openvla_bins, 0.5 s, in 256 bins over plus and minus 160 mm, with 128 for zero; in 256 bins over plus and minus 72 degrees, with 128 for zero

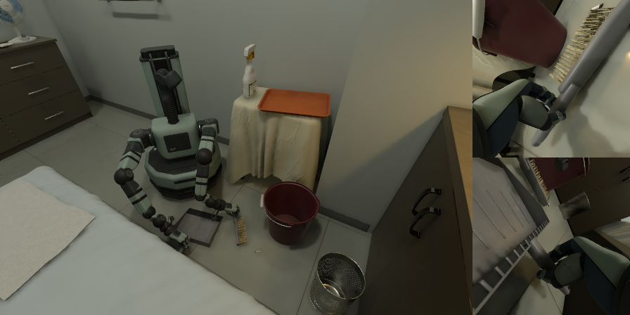R -281 487 1231, 18 89 41, 92 0 -39, 16, tips 13 21 104, 17 49 106, 5 50 105, -10 52 102. L -12 350 1379, 20 61 77, -98 16 12, 16, tips 15 -22 104, 18 -51 105, 5 -50 105, -10 -51 101. Camera 1191, -5 -77 -64

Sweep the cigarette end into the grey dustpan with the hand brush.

128 128 128 128 128 128 4 128 128 128 128 128 128 128 128 128 128 128 128 111 130 108 130 112 160 3 127 127 128 128 128 128 128 128 128 128 129 128
